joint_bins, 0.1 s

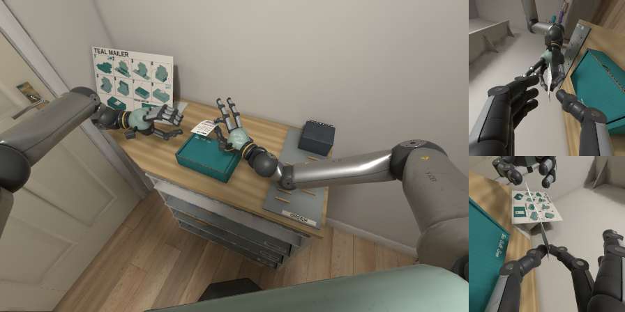R joints 67 42 -111 107 46 -23 81, 650 -21 169, 83 56 4, 17 -32 93, 0, tips 0 -8 145, 23 91 138, 0 6 147, -23 91 138. L joints 78 32 -83 46 -71 77 20, 627 111 199, -19 -98 -10, -11 12 -99, 28, tips 0 24 145, 23 -21 146, 0 -21 146, -23 -21 146. Torso joints 727. Base. Head -8 50. Camera 133 -9 609, 63 -9 -77, -14 -99 0

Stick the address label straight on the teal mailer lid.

128 128 128 128 128 128 128 0 128 128 128 128 128 128 128 128 128 128 128 128 118 129 142 130 133 124 141 57 128 128 128 128 128 128 128 128 128 128 128 128 128 128 128 128 128 128
